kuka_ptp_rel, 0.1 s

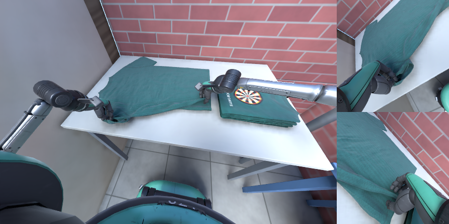R joints 95 38 -106 94 -126 46 -124, 589 -90 824, 0 0 -100, 95 30 0, 31, tips 15 24 124, 21 70 125, 4 70 125, -13 71 121, -28 73 109. L joints -16 50 23 136 50 -87 22, 360 335 861, -21 -1 -98, -98 0 21, 0, tips 13 -55 118, 23 -55 125, 4 -60 127, -12 -50 122, -28 -51 109. Torso joints 230. Base. Head 10 45. Camera 140 14 1272, 59 12 -80, 17 -98 -2

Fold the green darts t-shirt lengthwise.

R: GRIP(27.6)
R: SET_thumb({thumb_x 0.4, thumb_y 5.8, thumb_z -1.0})
R: SET_index({index_x 0.0, index_y -1.5, index_z -0.4})
R: SET_middle({middle_x 0.0, middle_y -1.8, middle_z -0.1})
R: SET_ring({ring_x 0.0, ring_y -1.5, ring_z 0.0})
R: SET_little({little_x 0.0, little_y -1.4, little_z 0.0})
